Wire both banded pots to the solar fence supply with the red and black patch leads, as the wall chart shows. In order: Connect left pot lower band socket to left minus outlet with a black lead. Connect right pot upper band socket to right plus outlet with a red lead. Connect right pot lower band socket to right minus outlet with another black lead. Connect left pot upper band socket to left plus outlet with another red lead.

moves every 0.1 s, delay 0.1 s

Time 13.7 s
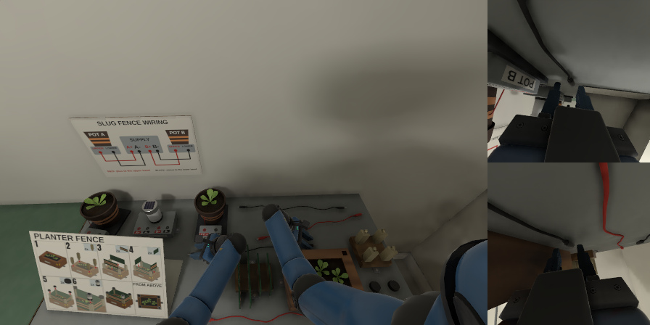C544 R569718354572567482525500597032e543651291 L451718345428567518476500403032e463650267

R500509499 L500508500
L500504500
hold
hold
hold
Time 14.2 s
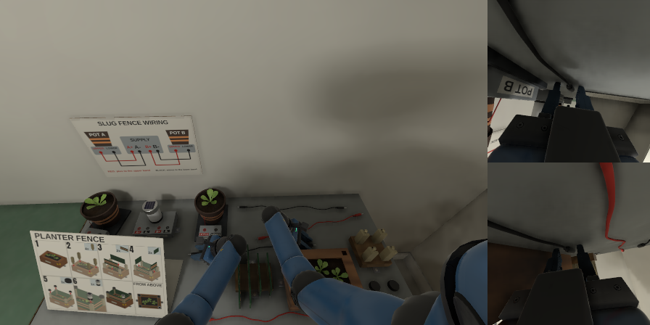C544 R569719354572567482525500597032e543651292 L451719346427566518476500403032e463649269

R499503500500500501467 L500503499500500499468
hold
hold
hold
hold
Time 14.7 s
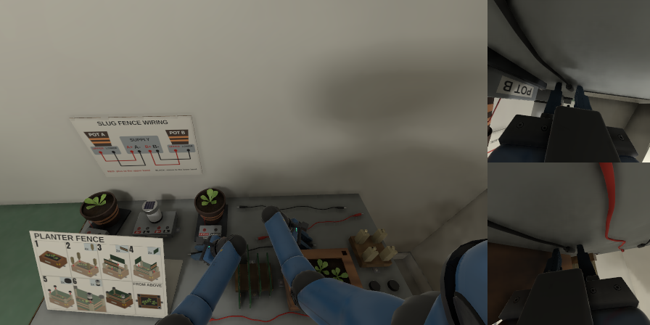C544 R569719354572567481525500597023e543651293 L452719346428566518476500403013e463649268

R500503501500500500500
hold
hold
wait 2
L500501502500500500500
hold
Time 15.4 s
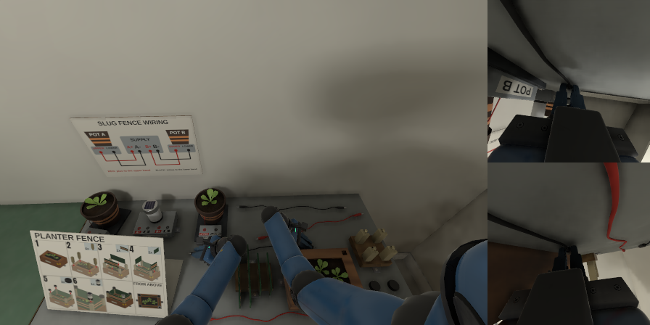C544 R569719354572566481525500597010e543651293 L452719346428567518476500403011e463649268

hold
L500501501
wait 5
L500501501500500500519
hold
hold
hold
